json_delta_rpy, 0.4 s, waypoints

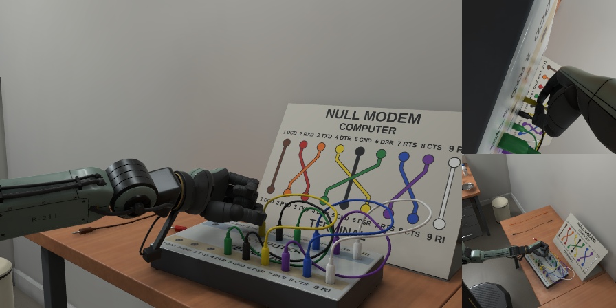R 296 -596 83, -16 -95 -28, 98 -18 4, 0, tips 21 46 129, 25 66 130, 8 53 84, -13 49 76. Base. Camera -465 -399 326, 97 -17 -17, -17 -99 0

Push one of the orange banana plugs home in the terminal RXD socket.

{"arm": {"position": {"x": 1.8, "y": 11.4, "z": 11.2}, "rotation": {"roll": -0.2, "pitch": 0.0, "yaw": 0.0}, "grip": 0.04, "thumb": {"thumb_x": 0.8, "thumb_y": -7.8, "thumb_z": 0.4}, "index": {"index_x": -1.6, "index_y": 9.5, "index_z": 0.4}, "middle": {"middle_x": -1.0, "middle_y": -0.1, "middle_z": 4.4}, "ring": {"ring_x": 0.0, "ring_y": -0.3, "ring_z": 2.9}}}
